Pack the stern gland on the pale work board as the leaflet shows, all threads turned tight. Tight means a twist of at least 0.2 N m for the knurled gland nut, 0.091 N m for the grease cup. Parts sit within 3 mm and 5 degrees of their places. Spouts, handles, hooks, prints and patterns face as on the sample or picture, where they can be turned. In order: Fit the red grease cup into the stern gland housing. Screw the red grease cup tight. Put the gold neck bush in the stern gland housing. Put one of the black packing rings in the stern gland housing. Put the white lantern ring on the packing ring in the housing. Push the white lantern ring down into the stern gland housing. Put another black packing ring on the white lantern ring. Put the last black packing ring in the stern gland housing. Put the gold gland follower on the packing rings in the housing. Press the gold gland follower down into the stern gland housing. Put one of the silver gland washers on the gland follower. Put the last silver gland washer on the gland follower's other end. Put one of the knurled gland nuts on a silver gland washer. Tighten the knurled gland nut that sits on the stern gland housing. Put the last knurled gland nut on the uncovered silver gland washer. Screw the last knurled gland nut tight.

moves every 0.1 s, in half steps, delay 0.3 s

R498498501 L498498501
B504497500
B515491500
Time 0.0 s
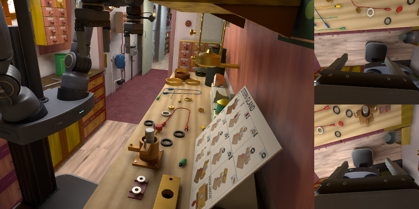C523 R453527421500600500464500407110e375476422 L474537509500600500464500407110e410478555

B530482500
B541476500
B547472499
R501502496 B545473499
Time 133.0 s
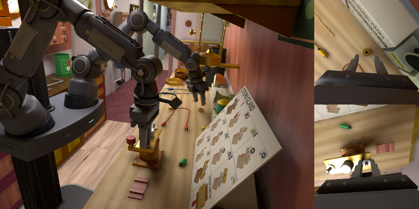C523 R497588386500600500470500405023e431491406 L562598504528594518554500416045e480502510

hold
R498498499500500500510
hold
hold
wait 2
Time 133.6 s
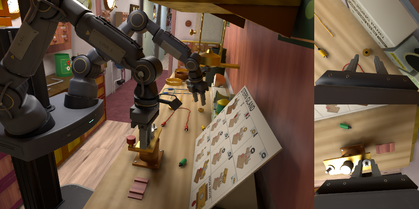C523 R497588386499600500470500405030e431491406 L562598504528594518554500416045e480502510

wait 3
R493478498
R483458492
R453454476
R426464461e441464484
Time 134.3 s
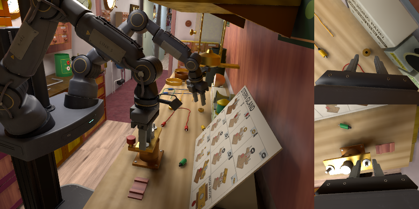C523 R496587386499600500470500405033e431490406 L562598504528594518554500416045e480502510

R409476452e431462479
R406486451e432468474
R402490450e429472471
R404488449
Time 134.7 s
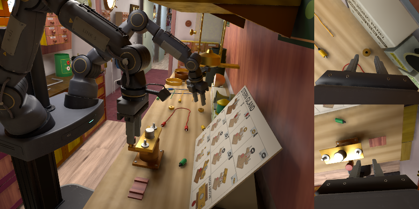C523 R484580379500600500470500405033e419483403 L562598504528594518554500416045e480502510

R404488449
R404488449
R404490451
R409490454
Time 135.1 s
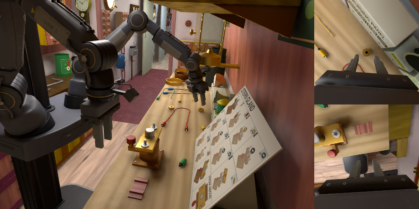C523 R464577369500600500470500405033e403478396 L562598504528594518554500416045e480502510

R422492463
R444494473
R471496486
hold
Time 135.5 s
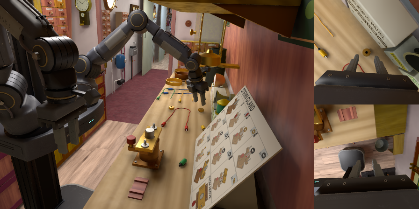C523 R446576359500600500470500405033e386476390 L562598504528594518554500416045e480502510

hold
hold
hold
L504518505
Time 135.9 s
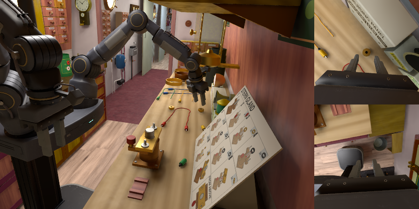C523 R443575358500600500470500405033e383476389 L562598504528594518554500416045e480502510

L509538510
L512548511
L511542509
L509534508
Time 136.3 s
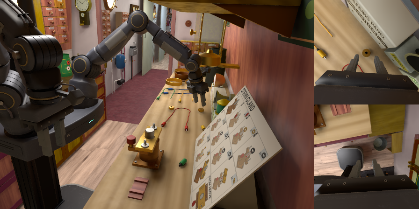C523 R443575358499600500470500405033e383476389 L563602505528594518554500416045e482505510

L506524507
hold
L498502501
hold
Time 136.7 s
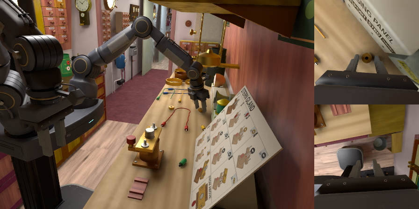C523 R443575358499600500470500405033e383476389 L565609506528594518554500416045e485509510

L498498501500500500475
hold
hold
hold
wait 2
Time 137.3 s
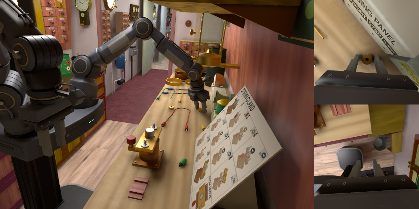C523 R443575358499600500470500405033e383476389 L565610507528594518554500416044e485510510

hold
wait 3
L494474493
L487450483
L467440453500502500500e471460492
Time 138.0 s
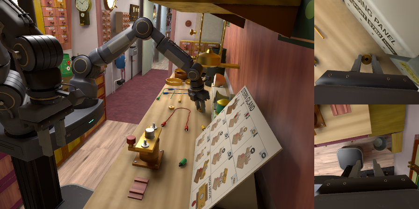C523 R443575358499600500470500405033e383476389 L565610507528594518554500416027e485510510

L449452427
L437462408500502500500
L435468407500502500500
L435470407
